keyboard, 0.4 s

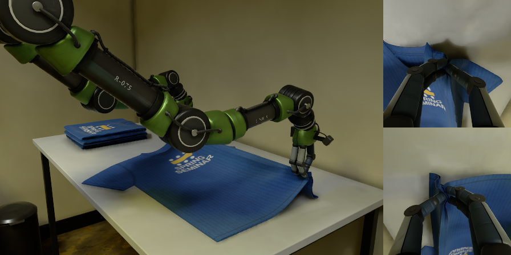R 330 384 983, -1 100 -1, -74 -1 -68, 0, tips 0 -10 145, 12 5 146, -12 7 146. L -41 384 1507, -1 100 0, 90 1 45, 0, tips 0 5 145, 12 -8 147, -12 -10 146. Base. Camera 475, 0 24 97, 100 1 0

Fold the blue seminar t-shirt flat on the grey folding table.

R> r16 L> r16
